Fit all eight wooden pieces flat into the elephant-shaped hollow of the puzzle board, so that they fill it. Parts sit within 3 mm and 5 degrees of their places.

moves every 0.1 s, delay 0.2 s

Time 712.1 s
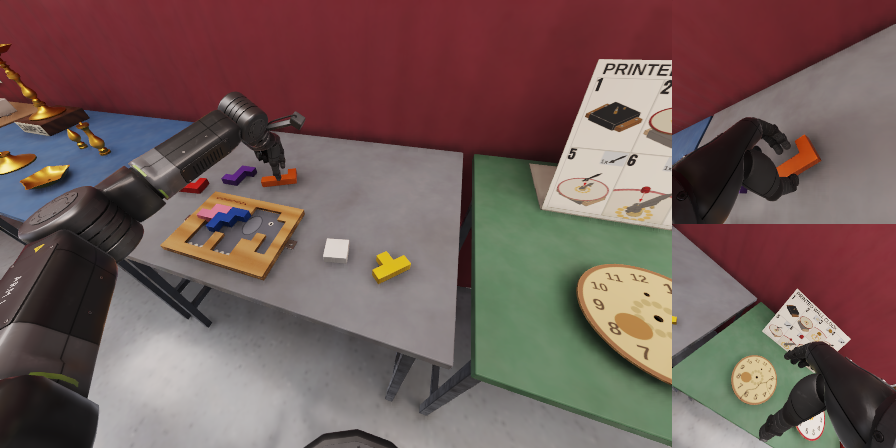C547 R604525264500600500528500596096t515488623i521606624m504606625r487607622l472604602e624516178 L455598397500600500510500400038t515480624i524427625m506426625r490460566l479461560e411558309 E517533

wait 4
L499500499
hold
L499499499
hold
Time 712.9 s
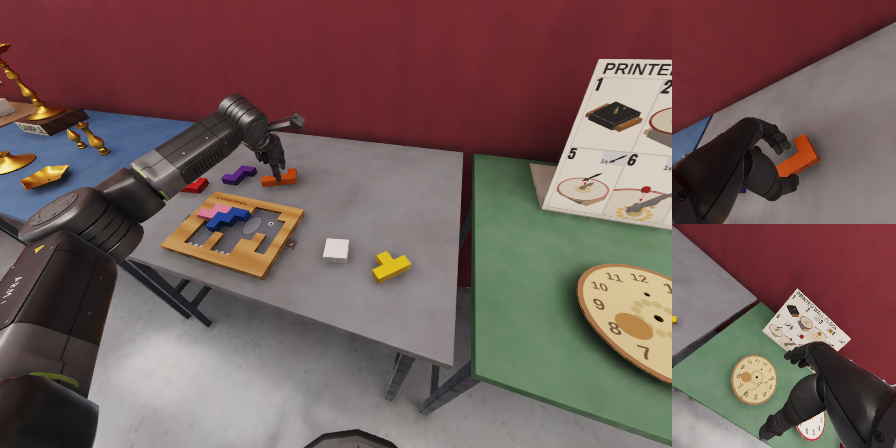C547 R604525264500600500528500596096t515488623i521606624m504606625r487607622l472604602e624516177 L455599397500600500510500400038t515480624i524427625m506426625r490460566l479461560e410559308 E517533

hold
L499507500t500495500i500505500m500504500
L499515500
L500514499t500495500i500505500m500504500
L500506499t500496500i500505500m500504500
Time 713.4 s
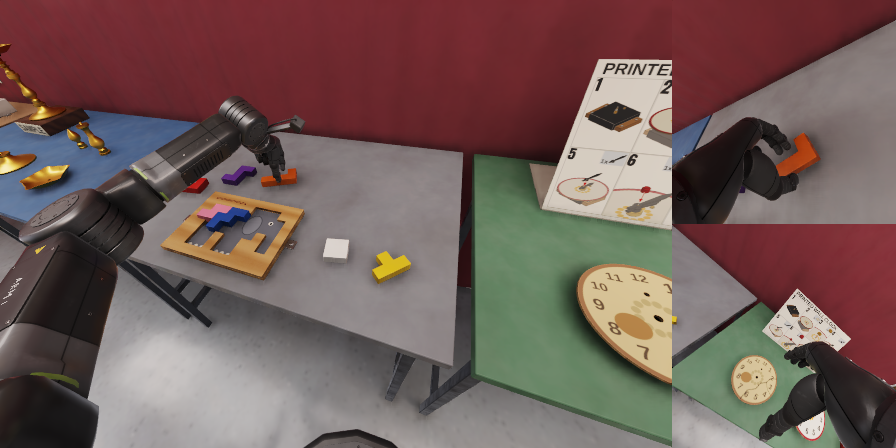C547 R604525264500600500528500596096t515488623i521606624m504606625r487607622l472604602e624516178 L455602397500600500510500400031t515476624i524430625m506430625r490460566l479461560e410560308 E517533

Lt500496500i500505500m500504500
Lt500496500i500505500m500504500
Lt500496500i500501500m500504500
Lt500501500m500504501
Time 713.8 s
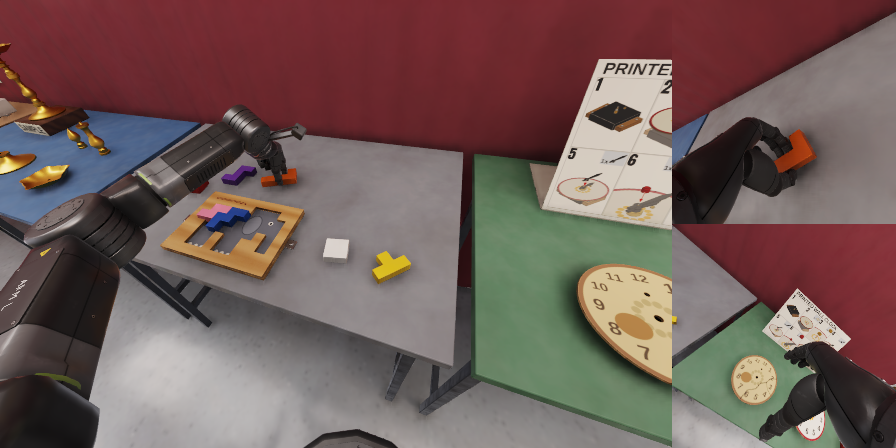C547 R604525264500600500528500596096t515488623i521606624m504606625r487607622l472604602e624516177 L455604397500600500510500400022t515472625i524435626m506434625r490460566l479461560e410561308 E517533

Lt500496499i500503499m500501500
Lt501489497i499507498m500503498r500500498l500500498
Lt501482495i499509498m500505497r500500497
Lt502482495m500507497r500500497l501500497
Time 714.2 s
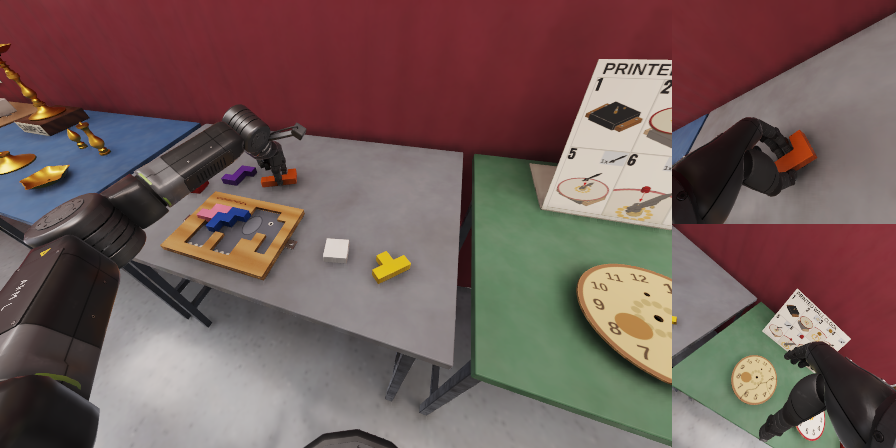C547 R604525264500600500528500596096t515488623i521606624m504606625r487607622l472604602e624516177 L455604397500600500510500400021t515472624i524436625m506436625r490460566l479461559e410561308 E517533

Li499509498r500500497
Lt502483495r500500497l501499498
Li498510497m499508497r500500497l500500498
L500493499r500500497l500500498
